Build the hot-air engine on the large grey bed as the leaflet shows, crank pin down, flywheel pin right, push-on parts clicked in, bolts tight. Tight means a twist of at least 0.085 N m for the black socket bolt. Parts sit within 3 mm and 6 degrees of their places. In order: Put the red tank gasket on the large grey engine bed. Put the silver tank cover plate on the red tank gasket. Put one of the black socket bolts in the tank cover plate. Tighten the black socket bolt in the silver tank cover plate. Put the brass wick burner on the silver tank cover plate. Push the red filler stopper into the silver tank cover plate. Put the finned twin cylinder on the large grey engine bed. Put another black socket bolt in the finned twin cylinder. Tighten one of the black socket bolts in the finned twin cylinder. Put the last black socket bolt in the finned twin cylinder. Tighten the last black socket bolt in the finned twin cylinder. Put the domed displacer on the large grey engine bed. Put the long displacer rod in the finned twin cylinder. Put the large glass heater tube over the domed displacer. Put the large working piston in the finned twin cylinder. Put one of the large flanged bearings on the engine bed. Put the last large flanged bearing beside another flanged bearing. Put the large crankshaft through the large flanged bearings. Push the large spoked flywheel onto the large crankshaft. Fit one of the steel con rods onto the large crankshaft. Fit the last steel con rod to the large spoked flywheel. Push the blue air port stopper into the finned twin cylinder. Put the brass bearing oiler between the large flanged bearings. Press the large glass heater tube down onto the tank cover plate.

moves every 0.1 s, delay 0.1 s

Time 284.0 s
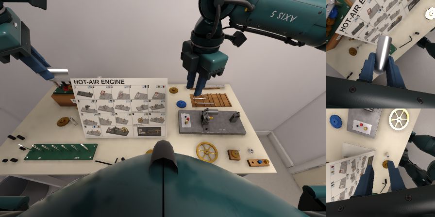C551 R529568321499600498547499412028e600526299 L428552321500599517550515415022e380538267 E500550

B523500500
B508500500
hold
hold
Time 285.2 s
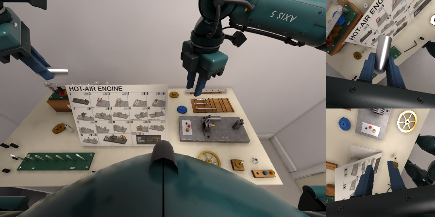C550 R529568321499600499547499412026e600526302 L428552321500598517550515415022e380538270 E500550

R518530521500506500500
R523538527500507501500
R526543531500508501500
R527545532501509500500
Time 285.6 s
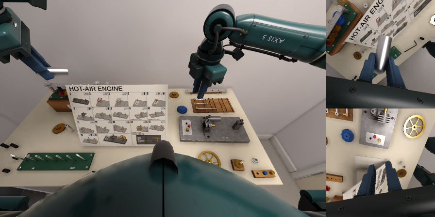C550 R538583331498600498538499408020e605533300 L428552321500598517550515415022e380538270 E500550

R527546532501509500500
R527546532500509500500
R527546532500509500500
R527546532501509500500
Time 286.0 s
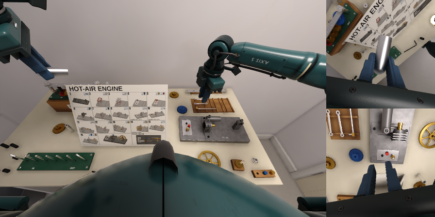C550 R550603346498600498525499403020e608542299 L428552321500598518550515415022e380538270 E500550

R526545533501509500500
R526545533501509500500
R524543531501509500500
R521539528501508501500
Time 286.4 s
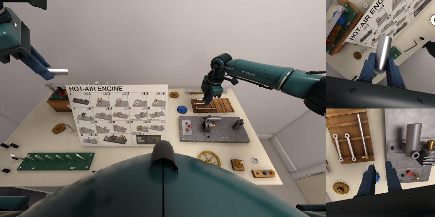C550 R562624360498600499511499401020e604552300 L428552321500598518550515415022e380538270 E500550

R515530521501506501500
R509521515501504500500
R503510508
hold
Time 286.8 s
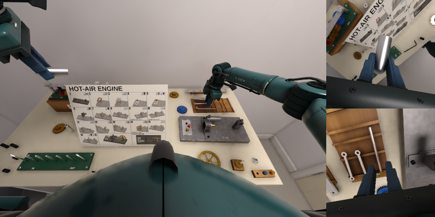C550 R568636368497600499503499400020e597559302 L428552321500598517550515415022e380538270 E500550

hold
hold
hold
R499510502500501501500
R497520503
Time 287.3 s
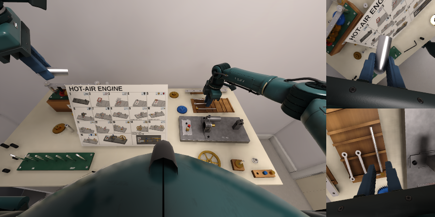C550 R568636368497600500503500400020e596559302 L428552321500598517550515415022e380538270 E500550

R497522503500500501500
R498518502
R498515501
R499514500
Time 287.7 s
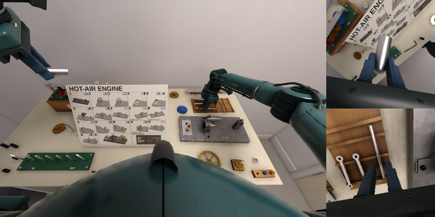C550 R567645370496600500502500400020e591564303 L428552321500598517550515415022e380538270 E500550

R500508500
R500502500
hold
hold
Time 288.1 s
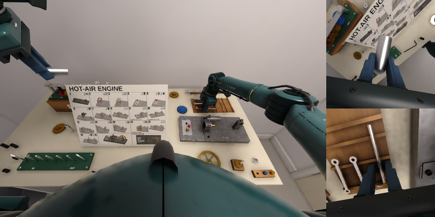C550 R567649370496600500502500400020e589566303 L428552321500598517550515415022e380538270 E500550

R500500500500500501480
hold
hold
hold
hold
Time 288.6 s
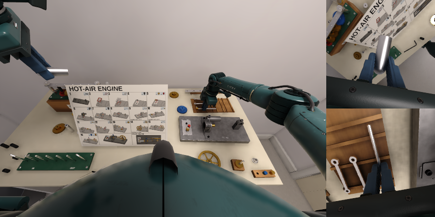C550 R567649370495600500502500400005e590566303 L428552321500598517550515415022e380538270 E500550

hold
R500491500 L512499501501504498500e502497503
R500482500500501500500 L526497502503508496500e504492506
R501478498500503499500 L541496504505510495500e508489513
R501478494500507500500 L551496505505510494500e515489522
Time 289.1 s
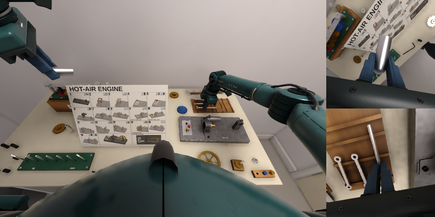C550 R567645370495600500501500400004e592564303 L434552322504598519546516412022e381536272 E500550

R502474488500515500500e524483494 L558497505505510494500
R503471482499522500500 L560499505505510495500
R504467476498528500500 L561502505505509496500
R506464472498534500500 L561506505505509495500
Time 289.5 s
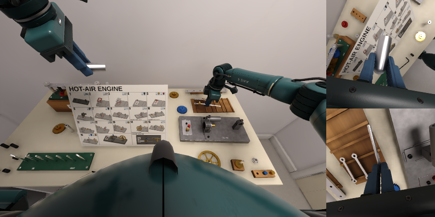C550 R567633364496600501480500402004e602557300 L458550324514596525533520408022e389533284 E500550

R508466471498536500500 L559511504505508495500
R509470470498537500500 L558515504505508496500
R510474471498537499500 L557520505505508497500
R512479472498537499500 L555525505505507496500
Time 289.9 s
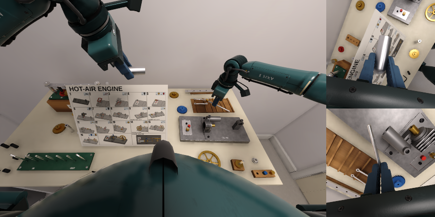C550 R571618352496600501433498426004e616550292 L485555326523593530522525406022e404534298 E500550

R512483473499537500500 L551531505505506496500
R513487473499538500500 L548535505505506497500
R514492475499537500500 L544539504505506497500
R515496478499537500500e515494479 L540544504505506497500
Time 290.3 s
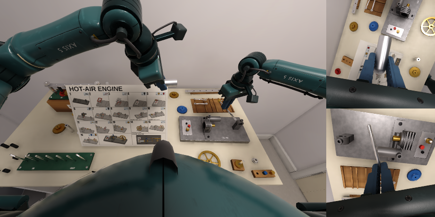C550 R576610339497600501403498475004e625546282 L508568328530589534513531406022e419540307 E500550

R515500480498537500500 L535547503504506497500
R515503482498537500500 L531550503504505497500
R515507485499537499500 L527553503504504497500
R514511488500537499500 L524555503504504498500
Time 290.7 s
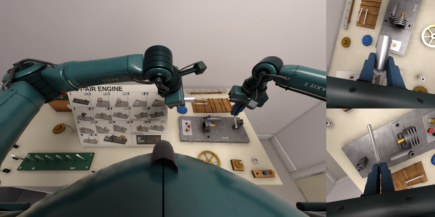C550 R583610330498600500405498531004e631545273 L525588330537586536506536407022e430552309 E500550

R514515491500537500500 L520556503504504498500
R514519494499537500500 L517557502504504498500e511529493
R513522498499537499500 L513554502504504498500
R511524501500536499500 L509549502503503499500
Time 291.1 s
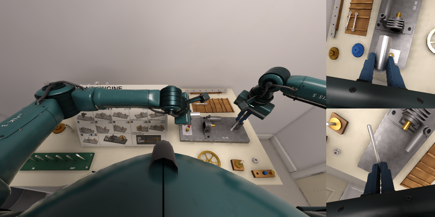C550 R589616326498600500437499578004e633547267 L535613331542582539501542409022e436565307 E500550

R510526505501534500500e498504503 L505540501502502499500
R508525507500530500500 L503527501502501499500
R505520507500524499500 L501514501
R502516506500517499500
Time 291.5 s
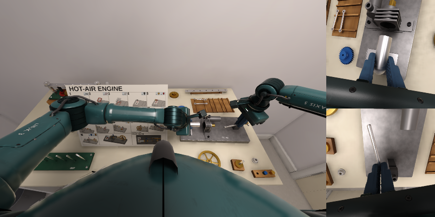C550 R593628328499600500484500599004e633549268 L538630331545580540499545411022e439575303 E500550

R495509504501509500500 L499500500
R490503502500504500500
R492500501500501500500
hold
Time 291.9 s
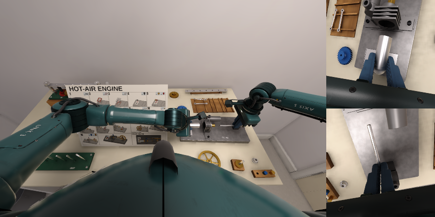C550 R592632329500600500501500600004e631551271 L538631331545580540499545411022e439575303 E500550

hold
hold
R496500499500500499500
R491501499501501498500
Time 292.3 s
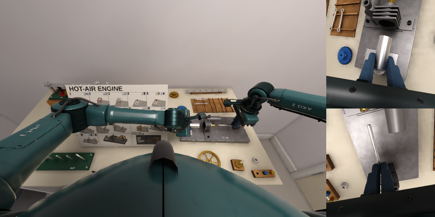C550 R591632330500600500501500600004e631552271 L538631331545580540499545411022e439575303 E500550

R490501500501501498500
R492500500
R493500500500500499500
R494500500
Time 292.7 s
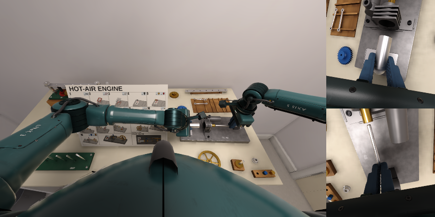C550 R587633329502600501502499600004e629552273 L538631331545580540499545411022e439575303 E500550

R496500500
hold
hold
R493500500 L502502500
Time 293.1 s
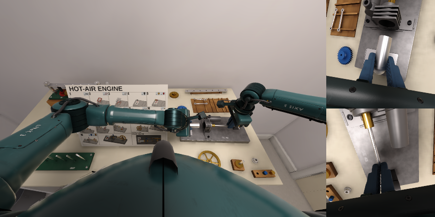C550 R586633329503600501502499600004e629553274 L538631331545580540499545411022e439575303 E500550

R485500500 L504505500
R482499500 L504506500
R483499500 L504505501
R482500500 L503503500
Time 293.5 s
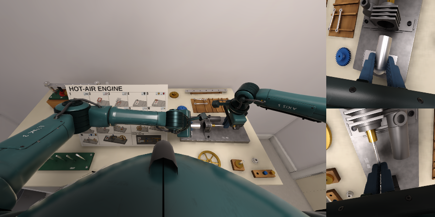C550 R580633329503600501503499600004e627554277 L539633331545580540499545411022e441576303 E500550

R483499500
R487499500
R490499500
R494499500
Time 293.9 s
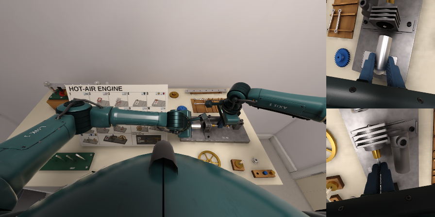C550 R573633329503600501502499600004e624555280 L540634331545580540499545411022e442577302 E500550

hold
hold
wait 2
L503499502500500501500
L507499504
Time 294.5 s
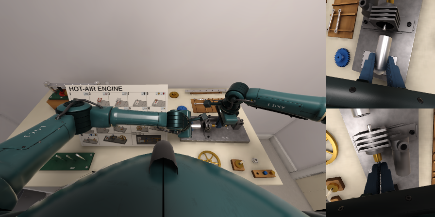C550 R572633330503600501502499600004e623555281 L540634332544580540499545411022e442577302 E500550

L508499503
L507499501
L506499501
L505499500
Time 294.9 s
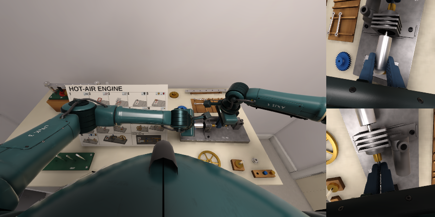C550 R572633330503600501502499600004e623555281 L543633333544580540499545411022e445576303 E500550

L504499500
hold
hold
hold
R497499500 L503500500
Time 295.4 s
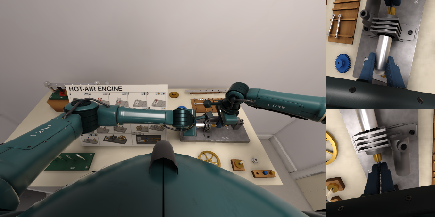C550 R572633330503600501502499600004e623555281 L545633333544581540498545411022e447576303 E500550

R495499500 L506500499
R494499500 L507499499
R494499500 L507499500
R493499500 L510499499
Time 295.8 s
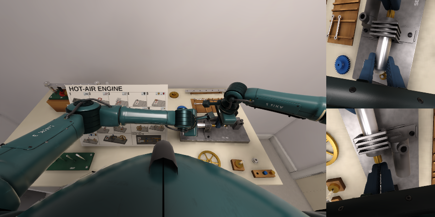C550 R571633330504600501503499600004e623556282 L546633333543581540499545411022e448576303 E500550

L512499499
hold
hold
hold
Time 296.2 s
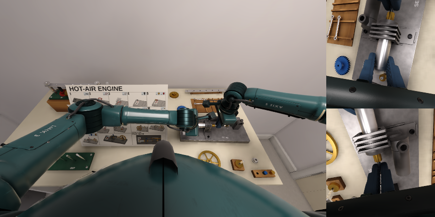C550 R572633330505600501503499600004e623556282 L547633333542581540499545411022e450576303 E500550

R496499500 L506499499
R502499500 L503498499
R502499500 L499499499
L495499500
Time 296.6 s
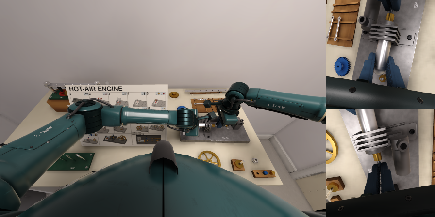C550 R572633330503600501502499600004e623555281 L547633333543581540499545411022e450576303 E500550

L494499500
hold
hold
R502499500 L498500500
R500499500e500497501 L499500500
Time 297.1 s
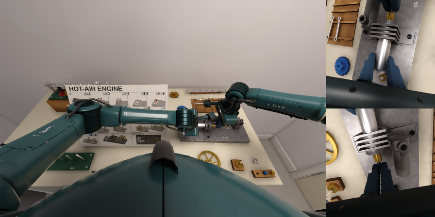C550 R572633329502600501502499600004e623556281 L547633333544580540498545411022e449576303 E500550

Re500497501
hold
hold
L499500500500500501514
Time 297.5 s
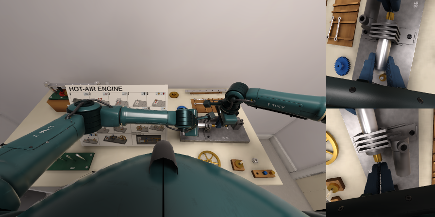C550 R572633330503600501502499600004e623555281 L547633333544580540498545411022e449576303 E500550

hold
hold
hold
hold
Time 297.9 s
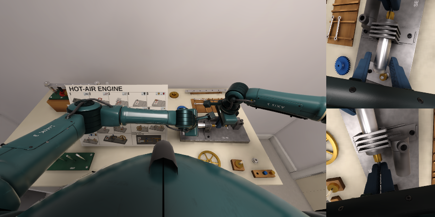C550 R572633330503600501502499600004e623555282 L547633333543581540498545411036e449576303 E500550

hold
hold
hold
L500500499
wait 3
R500499500500500500511
hold
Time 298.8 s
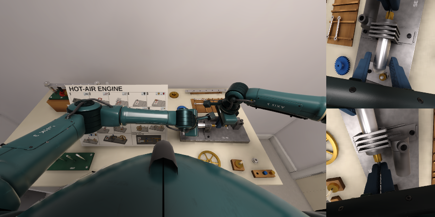C550 R572633330503600501502499600004e623555282 L547633333543581540498545411036e449576303 E500550

hold
hold
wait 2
R500490499 L495490495
R500480499 L490481491
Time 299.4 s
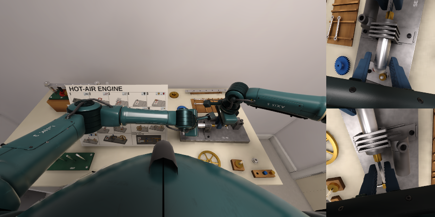C550 R572633330503600501502499600015e623555282 L547633333543581540498545411036e449576303 E500550

R500473500 L489479490
R500471500 L490482491
R500467500 L495489495
R500466500 L499497499
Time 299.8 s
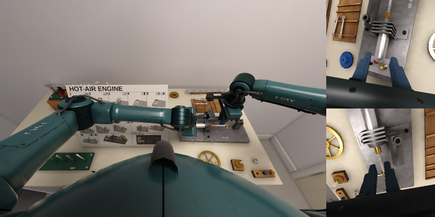C550 R572621330503600501502499600015e625551280 L542625328543581540498545411036e443573304 E500550

R500470500
R500478500
R500489500
R500497500
